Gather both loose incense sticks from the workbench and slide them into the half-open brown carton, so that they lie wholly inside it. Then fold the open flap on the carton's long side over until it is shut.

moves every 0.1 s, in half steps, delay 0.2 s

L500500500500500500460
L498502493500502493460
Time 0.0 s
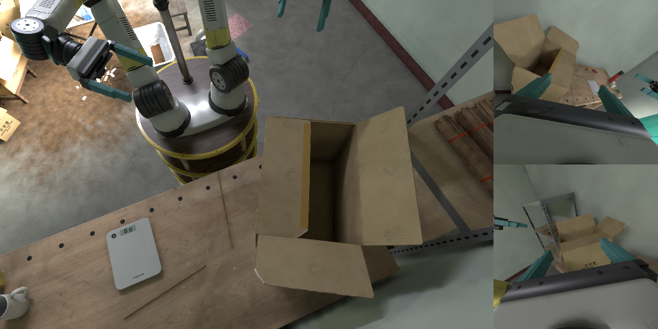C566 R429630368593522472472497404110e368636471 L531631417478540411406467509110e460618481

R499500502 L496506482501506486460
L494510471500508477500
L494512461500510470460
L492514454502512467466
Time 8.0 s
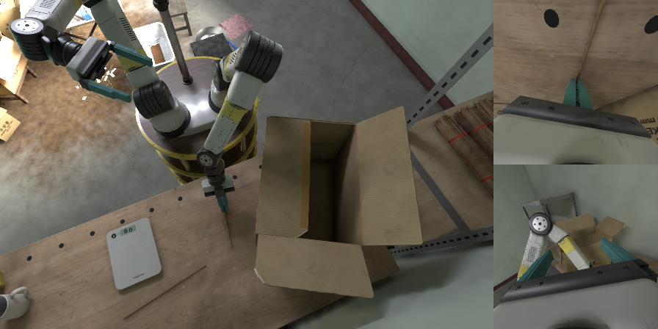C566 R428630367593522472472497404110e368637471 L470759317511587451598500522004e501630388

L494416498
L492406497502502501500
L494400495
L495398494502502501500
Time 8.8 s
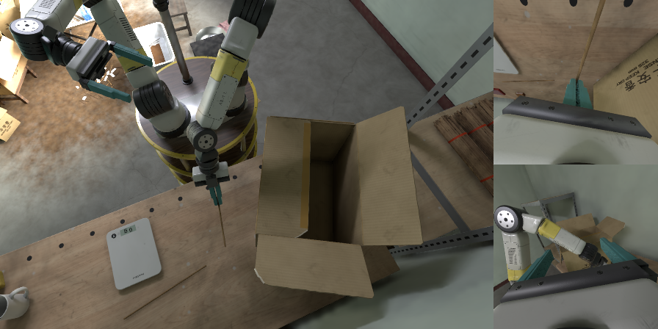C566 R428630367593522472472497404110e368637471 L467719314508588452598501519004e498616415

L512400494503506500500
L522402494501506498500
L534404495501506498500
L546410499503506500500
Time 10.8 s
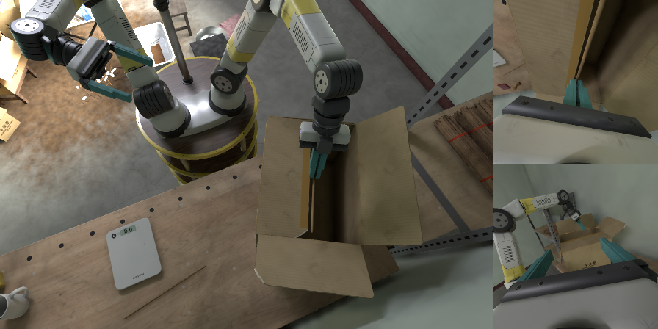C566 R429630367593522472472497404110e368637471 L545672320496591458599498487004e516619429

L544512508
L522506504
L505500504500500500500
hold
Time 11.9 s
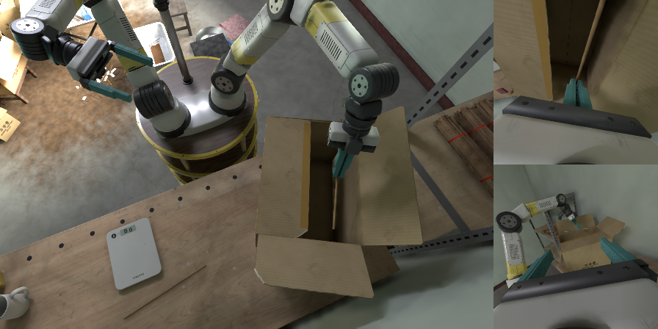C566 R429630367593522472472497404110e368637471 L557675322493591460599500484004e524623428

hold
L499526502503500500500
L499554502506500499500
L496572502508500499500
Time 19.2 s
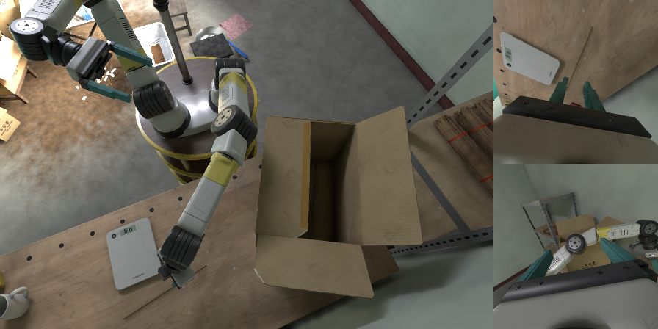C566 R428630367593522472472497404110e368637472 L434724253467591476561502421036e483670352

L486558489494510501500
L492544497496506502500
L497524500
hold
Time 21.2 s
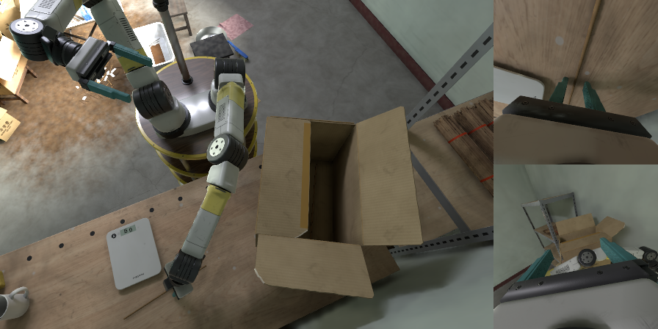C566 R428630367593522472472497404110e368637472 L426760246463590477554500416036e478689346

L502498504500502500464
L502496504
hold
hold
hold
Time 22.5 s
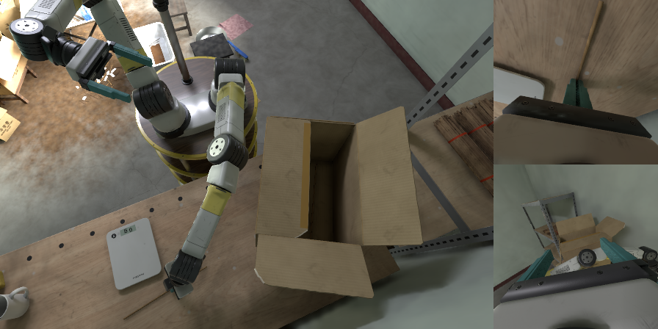C566 R428630367593522472472497404110e368637472 L426759246463590477553500415004e478689346

hold
L500498503
L500494503
L502474504498498499500
L506450505498496496500
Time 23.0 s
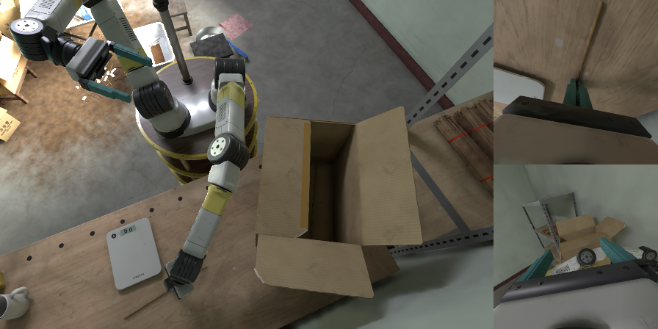C566 R428630367593522472472497404110e368637472 L426759246463590477553500415004e479689346

L513428510501494496500e504464508
L516416515501492496500
L527408520501490496500
L535406526502490494500
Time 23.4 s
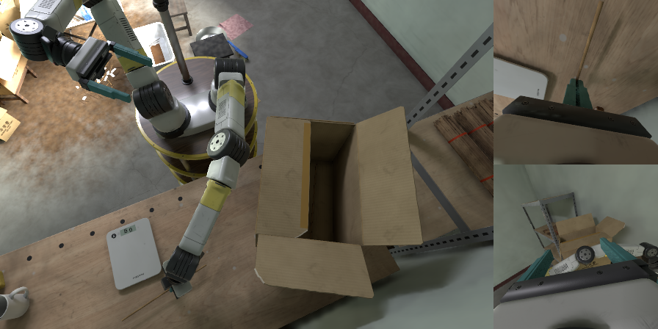C566 R428630367593522472472497404110e368637472 L428747247466591475556498417004e480680348

L540406533502488497500
L544410538502488497500
L549414542502490497500
L552416541501490498500
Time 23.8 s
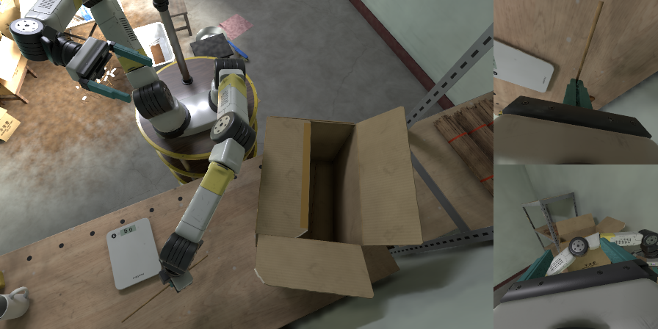C566 R428630367593522472472497404110e368637472 L436727253471592473563497422004e487663355

L554420545503488500500e542446541
L556422549503488500500
L560426550503490500500
L562430551503490500500
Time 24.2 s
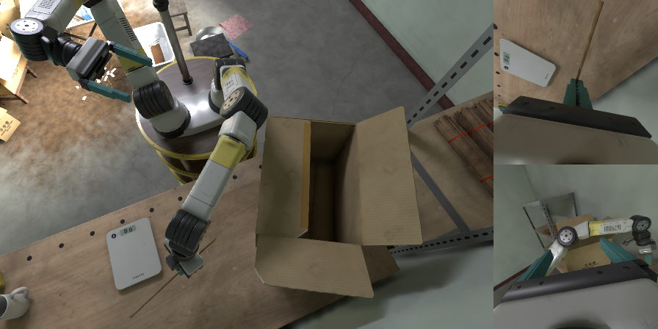C566 R428630367593522472472497404110e368637472 L447709262475593472570497428004e496650365

L563432552503490500500
L565434554501490498500
L566438555503488500500
L568442556503488500500
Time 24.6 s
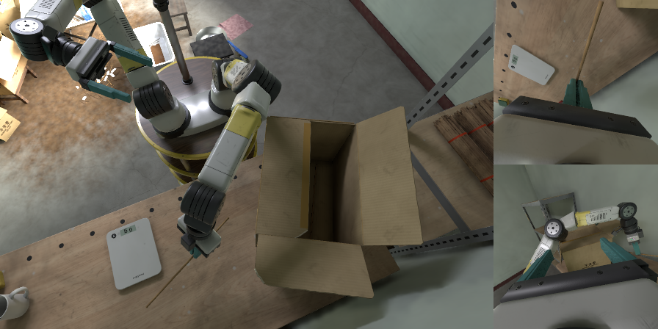C566 R428630367593522472472497404110e368637472 L461694273478593471575498434004e503638378

L571444558503490500500
L571446558502490501500e530470560
L573450560502488501500e526474559
L576454559503488500500e518474559
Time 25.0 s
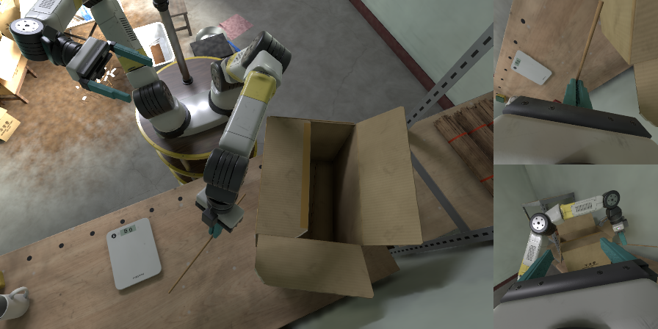C566 R428630367593522472472497404110e368637471 L476681286480593470581498441004e509630393

L576456559503488500500e514476558
L578460559502486501500
L578464559502486501500
L580468560503486502500
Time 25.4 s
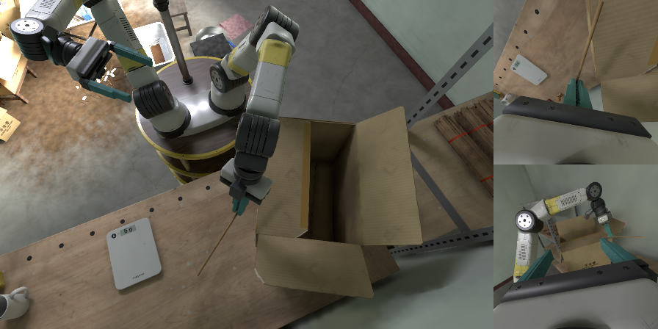C566 R429630367593522472472497404110e368637471 L493671298483594470586499449004e512624407

L584474558503484502500
L585478556502484501500
L588484556503484500500
L589490554503482500500
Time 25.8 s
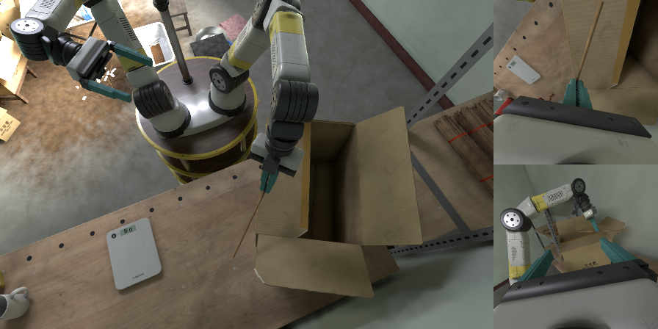C566 R429630367593522472472497404110e368637471 L511665311485594469591502459004e513620419

L592500551502480501500
L592510547502478501500
L593518542500478500500e515502524
L592526537501478498500
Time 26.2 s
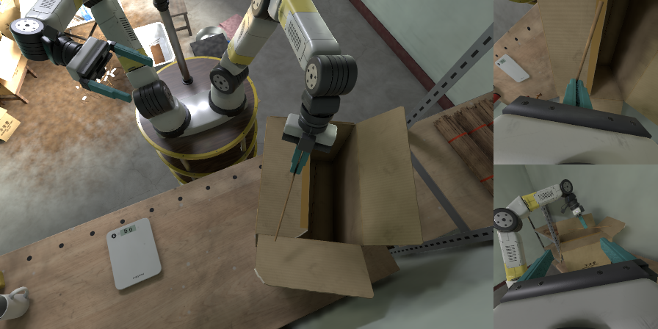C566 R429630367593522472472497404110e368637471 L532664323488594468596503473004e513618427

L584532528500480497500
L572534521498482496500
L556530515498486496500
L542524511498492496500
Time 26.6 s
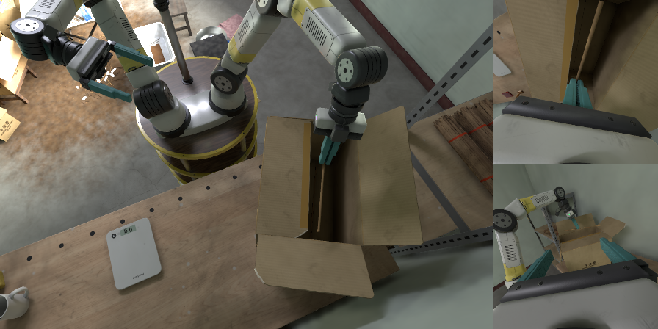C566 R429630367593522472472497404110e368637471 L551670329494594467599502489004e516619430

L522512507500496497500
hold
hold
hold
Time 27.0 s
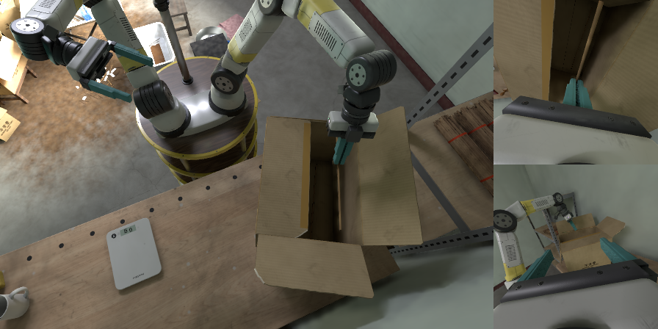C566 R429630367593522472472497404110e368637471 L559675331498594466600500494004e517620431

L499498502
L499512502
L499538502506500499500
L499562502508500499500
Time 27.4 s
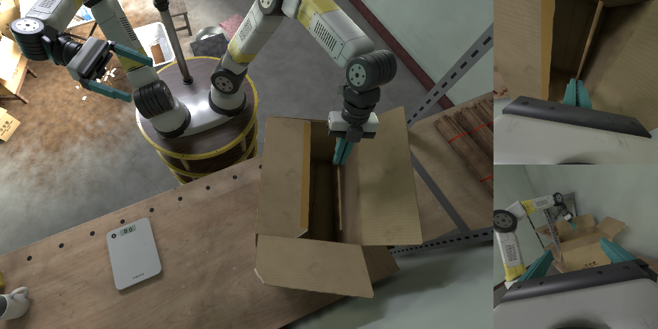C566 R429630367593522472472497404110e368637471 L559676331498594466600500494004e517620431

L499576502508500499500
L498584503510500500500
L498588503510500500500
L500588503508500499500
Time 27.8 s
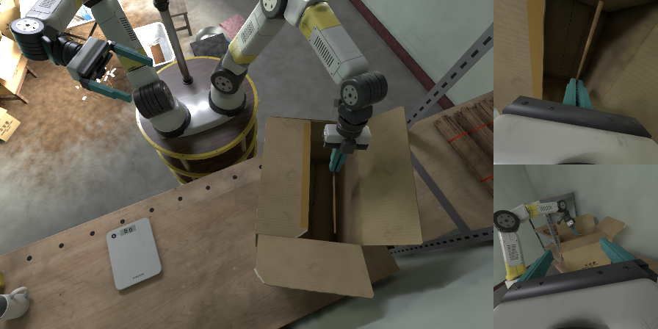C566 R429630367593522472472497404110e368637471 L559692331498596473600500494004e520622428

L499586502507500498500e528520486
L499584502506500499500
L500582503
L499580502
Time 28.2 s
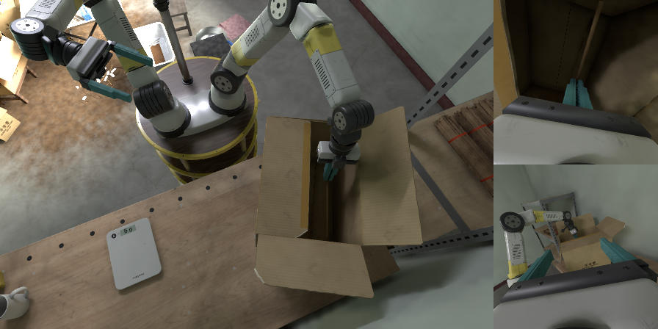C566 R429630367593522472472497404110e368637471 L559712331499598479600500494004e526626425

L498580503
L498578503
L499574502
L497564500
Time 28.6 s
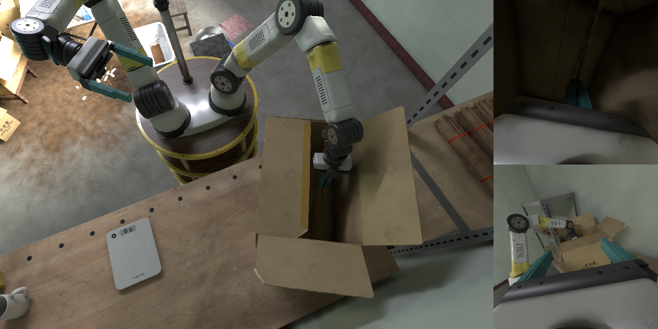C566 R429630367593522472472497404110e368637472 L559730331498598479600500494004e531630422

L499552502
L499542502
L499536502
L499524502
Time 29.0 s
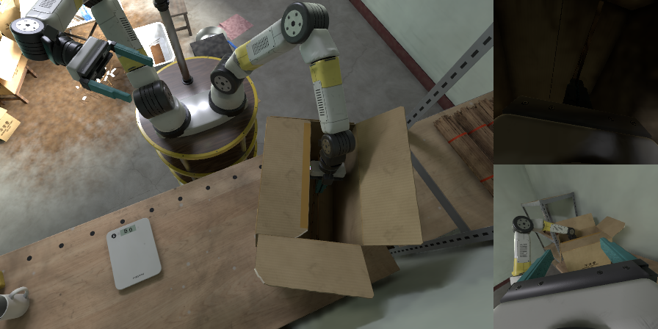C566 R429630367593522472472497404110e368637472 L559743331498598479600500494004e535634418

L499510502
hold
hold
hold
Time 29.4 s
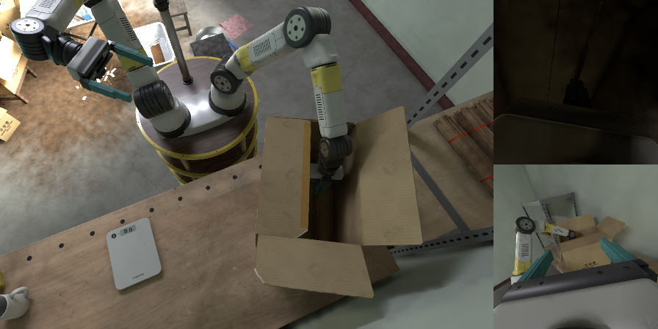C566 R429630367593522472472497404110e368637472 L559747331498598479600500494004e536635417

hold
L497498500
L496498499
hold
hold
hold
L499498502500500500532
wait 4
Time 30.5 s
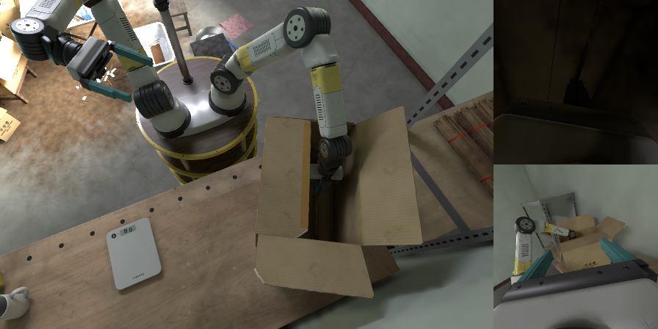C566 R429630367593522472472497404110e368637471 L559746331498598479600500494004e536635417

hold
hold
hold
hold
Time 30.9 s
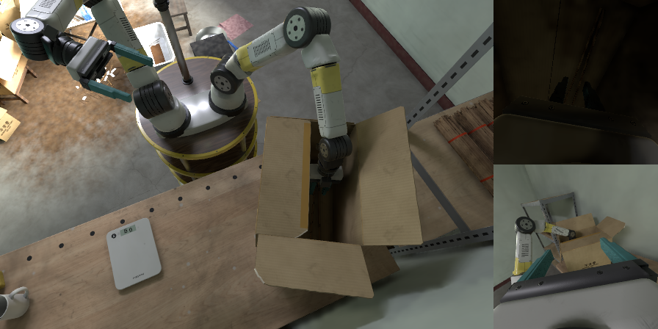C566 R429630367593522472472497404110e368637471 L559747331498598479600500494036e536635417

hold
L499494502501500498464
L499472502
L499444502500500500500
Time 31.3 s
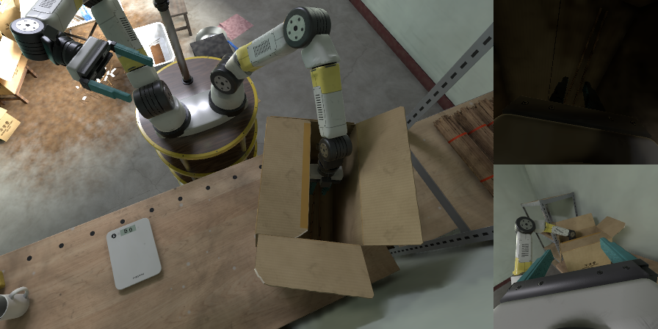C566 R429630367593522472472497404110e368637472 L559746331499598479600500494036e536635417

L499422502e483480522
L499410502
L500402503
L497398500
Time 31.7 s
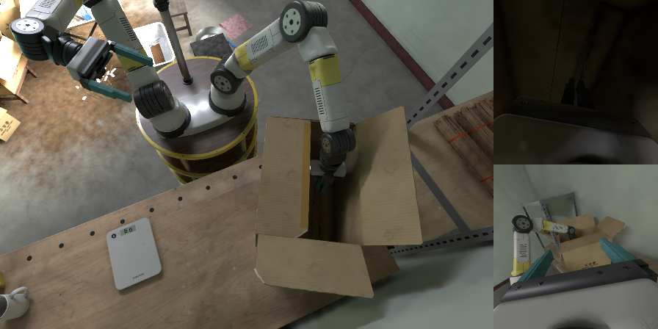C566 R429630367593522472472497404110e368637472 L559733331499598479600500494000e531630421

L497398500
L499398502
L500396500
L502398501
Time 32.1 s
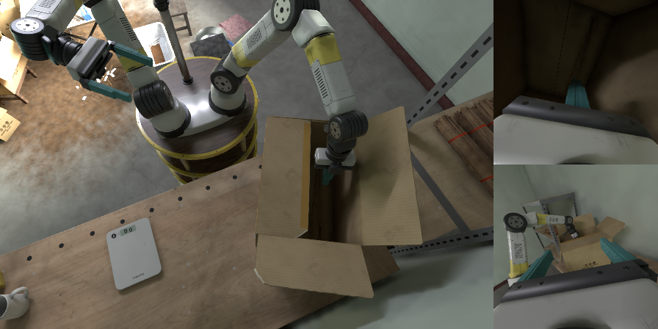C566 R429630367593522472472497404110e368637471 L559711331499598479600500494000e525625424

L516402502498496499500
L532404504496492499500
L547412508494490498500e511508498
L557418510492486497500
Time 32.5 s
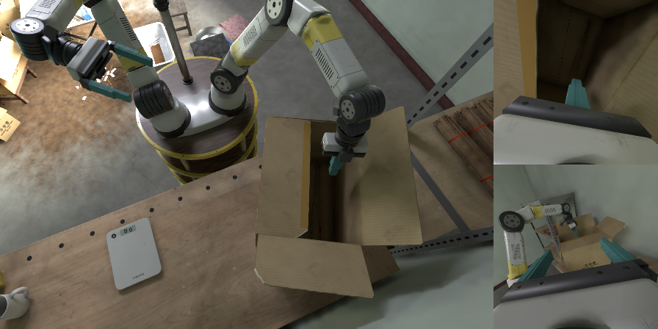C566 R429630367593522472472497404110e368637471 L561688331500598478600499496000e522623424

L564420518490484497500
L563420520487484498500
L562420524485482496500
L562422524485482494500
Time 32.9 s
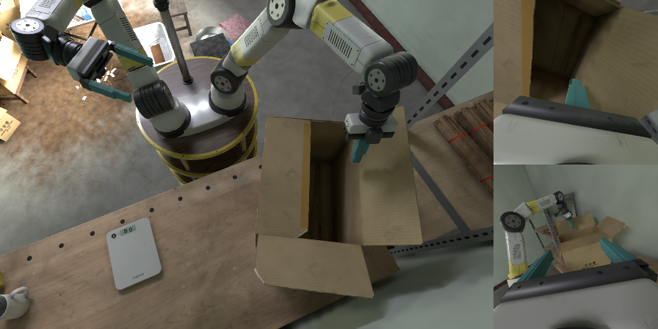C566 R429630367593522472472497404110e368637471 L574670334504596472600498507000e524625425

L565424526485482494500
L571432526484484495500
L583454519484484495500
L590482513485484496500
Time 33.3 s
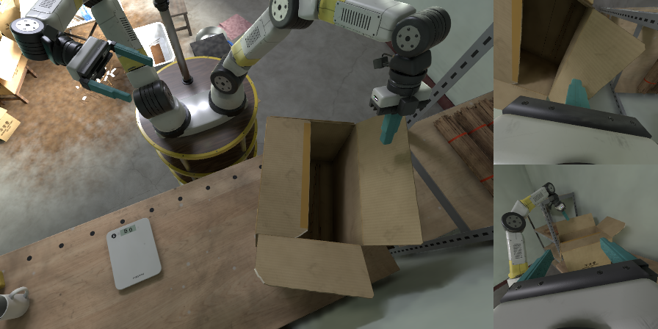C566 R429630367593522472472497404110e368637471 L589653339512592462598496521000e527627424

L584522501488486499500
L570554493492488501500
L547568490494490501500
L524568488497494500500
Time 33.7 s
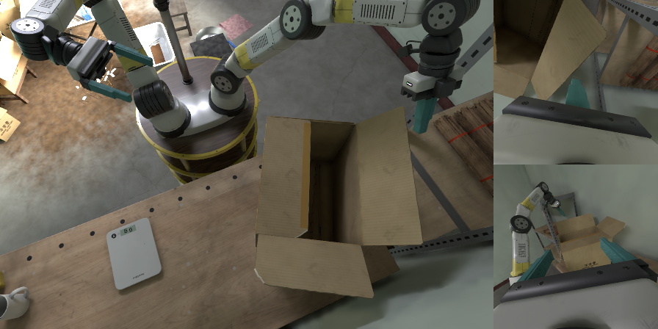C566 R429630367593522472472497404110e368637471 L608653341517587454595498532000e536634421

L506558492499496502500
L496544495499496502500
L493522500e501496516
hold
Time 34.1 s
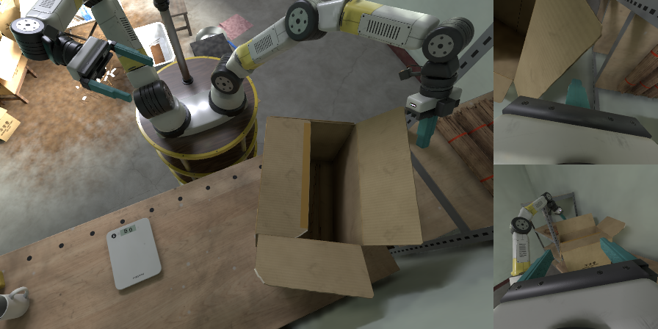C566 R429630367593522472472497404110e368637472 L613667338518587454593500536000e537633425

hold
L497498500
L494496501
L478482503
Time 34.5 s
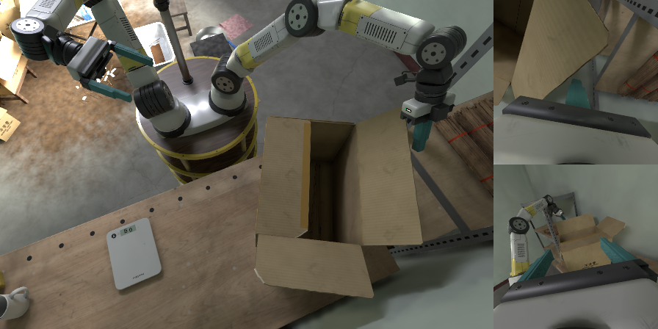C566 R429630367593522472472497404110e368637471 L613669338518587454593500537000e537633426

L455466506
L438458509
L433458510
L427464510
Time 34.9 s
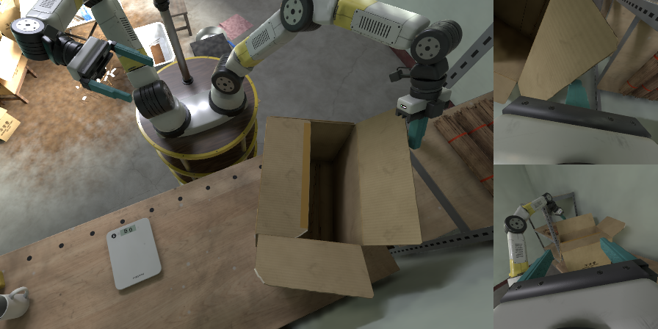C566 R429630368593522472472497404110e368637471 L605663339519586453593500537000e531628429

L423472510
L420480510
L420490513
L419500512
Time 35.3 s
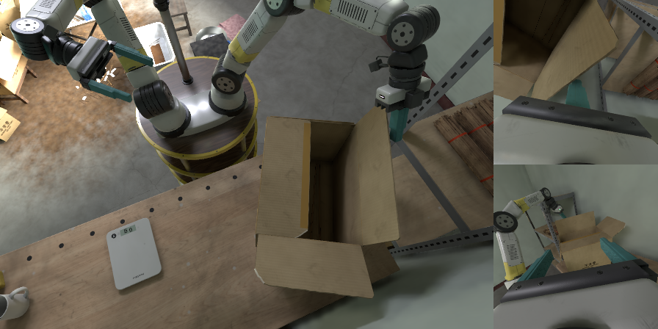C566 R429630367593522472472497404110e368637471 L588657340519586453593500537000e518619435

L420508510
L423516510
L426524512
L429534512
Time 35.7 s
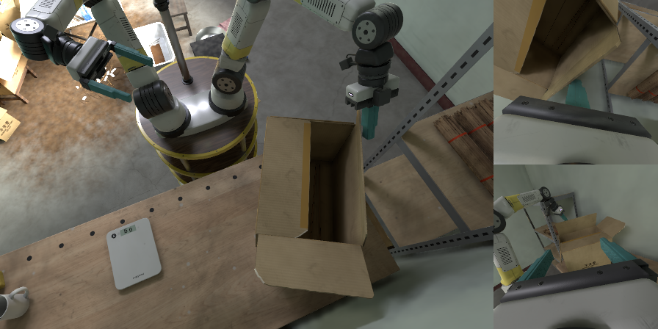C566 R429630367593522472472497404110e368637471 L571659342519586453593500537000e501613440

L434542511
L444552508
L454560508
L466560505
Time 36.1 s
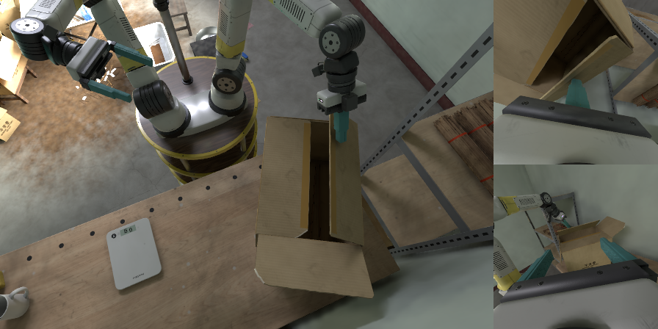C566 R429630367593522472472497404110e368637471 L557669344519586453593500537000e487610442

L476554505
L486546505
L494538505
L498522503
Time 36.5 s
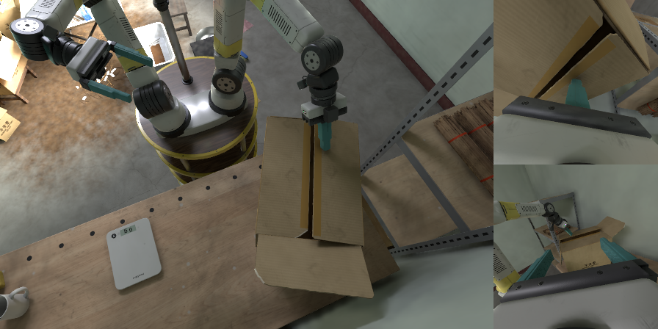C566 R429630367593522472472497404110e368636471 L552681344519587453593500537000e484609443

hold
L498498503
hold
hold
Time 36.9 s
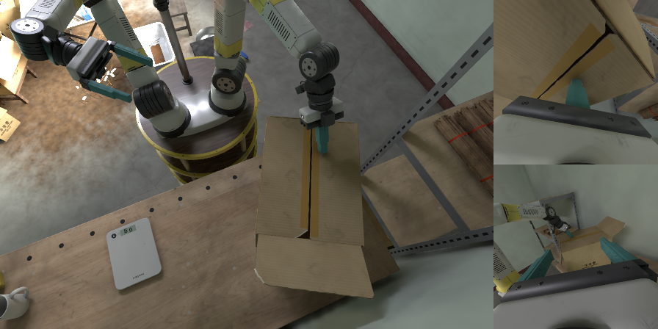C566 R429630367593522472472497404110e368637471 L551684345518587454593500537000e484609443

hold
L499470502500500500540
L498440506500500500540
L495418514500500500540e473498500
L493410520500500500540
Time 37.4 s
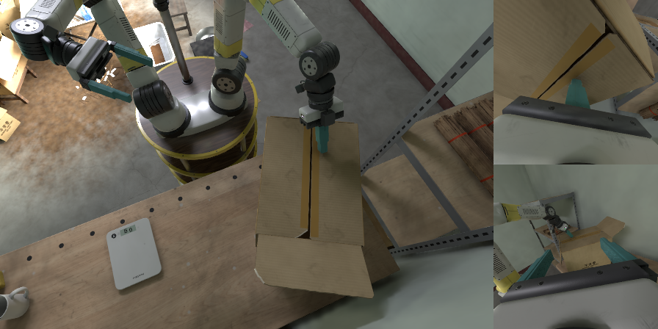C566 R429630367593522472472497404110e368637471 L551680345518587454593500537000e483609444

L492412524500500500535
L489420524
L490436523
L494452518
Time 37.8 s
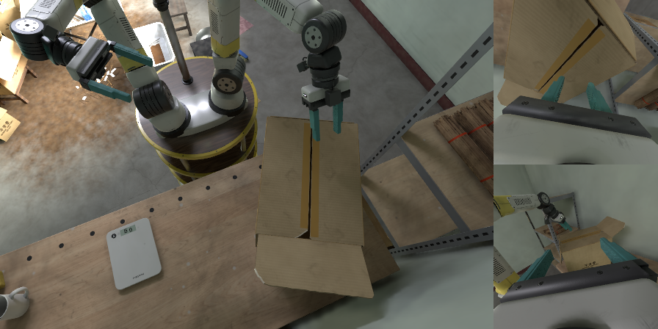C566 R429630367593522472472497404110e368636471 L550661349518587454593500537060e476609444

L497472510
hold
hold
hold
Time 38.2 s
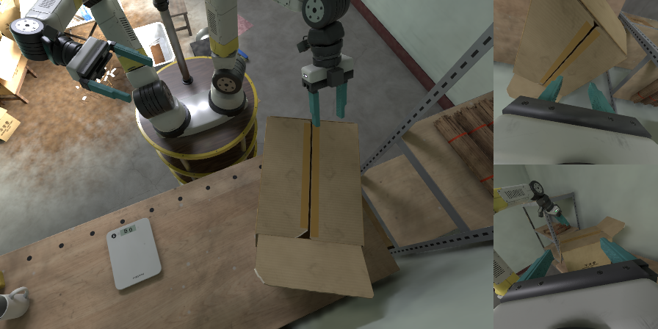C566 R429630367593522472472497404110e368636471 L549652351518587454593500537060e475609445

hold
hold
L499500504
hold
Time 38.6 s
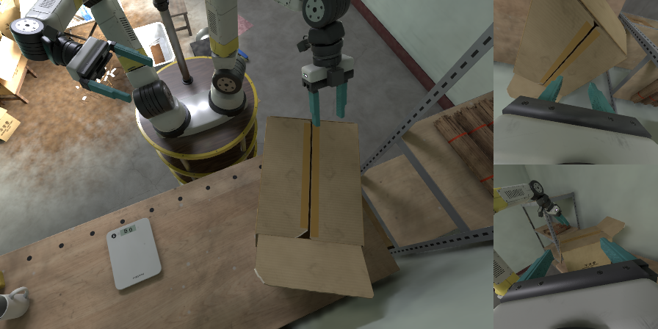C566 R429630367593522472472497404110e368636471 L549653351518587454593500537060e475609445

hold
hold
hold
hold
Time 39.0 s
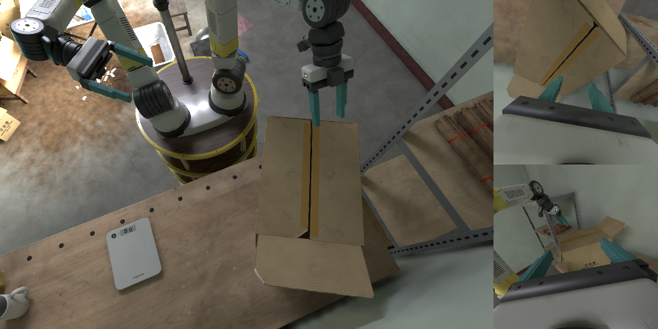C566 R429630367593522472472497404110e368636471 L549653352518587454593500537060e475609445

done
